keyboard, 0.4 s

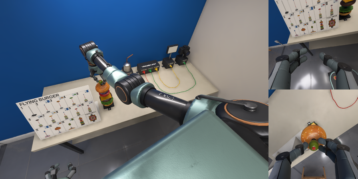R -225 554 501, 0 100 0, 96 0 -28, 26, tips 0 -22 145, 12 21 146, -12 21 146. L -341 654 37, -36 69 63, 93 27 24, 32, tips 0 25 146, 12 -24 147, -12 -24 147. Base. Head -30 52. Camera 1700, 0 79 61, 100 0 0

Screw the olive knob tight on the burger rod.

R> d1 s2 q47
